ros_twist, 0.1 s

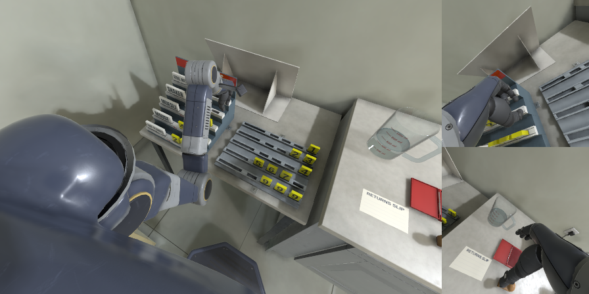R 516 -339 1119, 0 0 -100, 100 0 0, 96, tips 15 -12 123, 21 106 124, 4 106 125, -13 107 122, -28 104 102. L 547 303 980, 4 1 -100, -99 -12 -4, 10, tips 15 -29 124, 15 -64 125, 7 -43 73, -10 -41 64, -22 -39 59. Base. Head 32 56. Camera 94 37 1470, 48 30 -83, 53 -85 0

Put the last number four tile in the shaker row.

right_twist: {linear: {x: 0.000, y: 0.000, z: 0.000}, angular: {x: 0.00, y: 0.00, z: 0.00}}
right_gripper: {position: 0.096}
right_thumb: {thumb_x: 0.000, thumb_y: 0.000, thumb_z: 0.000}
right_index: {index_x: 0.000, index_y: 0.000, index_z: 0.000}
right_middle: {middle_x: 0.000, middle_y: 0.000, middle_z: 0.000}
right_ring: {ring_x: 0.000, ring_y: 0.000, ring_z: 0.000}
right_little: {little_x: 0.000, little_y: 0.000, little_z: 0.000}
left_twist: {linear: {x: -0.013, y: -0.240, z: -0.047}, angular: {x: 0.00, y: 0.00, z: 0.00}}
left_gripper: {position: 0.010}
left_thumb: {thumb_x: 0.000, thumb_y: 0.000, thumb_z: 0.000}
left_index: {index_x: 0.000, index_y: 0.000, index_z: 0.000}
left_middle: {middle_x: 0.000, middle_y: 0.000, middle_z: 0.000}
left_ring: {ring_x: 0.000, ring_y: 0.000, ring_z: 0.000}
left_little: {little_x: 0.000, little_y: 0.000, little_z: 0.000}
cmd_vel: {linear: {x: 0.000, y: 0.000}, angular: {z: 0.00}}
head: {pan: 0.00, tilt: 0.00}
